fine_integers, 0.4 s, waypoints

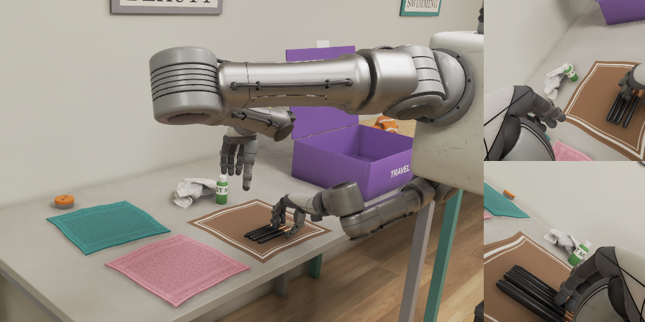R 512 10 26, 39 0 -92, 92 0 39, 27, tips 15 29 134, 24 72 136, 7 73 135, -12 73 131. L 482 218 230, -5 2 -100, -88 48 5, 104, tips 9 9 133, 25 -111 135, 7 -112 135, -11 -113 131. Base. Camera -357 1099 667, 66 -69 -31, -71 -71 7
51238,988,2638,20044,20010,4004,2687,1506,2919,13396,2444,7188,13581,686,7264,13543,-1158,7306,13129,48241,21787,23040,15846,-26761,-669,10370,888,915,13325,2484,-11132,13509,652,-11214,13529,-1134,-11268,13129,0,0,0

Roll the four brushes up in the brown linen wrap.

51103,862,3461,20046,20009,4003,2713,1471,2957,13431,2442,7172,13579,683,7199,13540,-1154,7258,13128,48196,21368,21879,16348,-26463,-556,9565,920,339,13428,2483,-10670,13560,651,-10786,13528,-1132,-10761,13127,-2,10,1
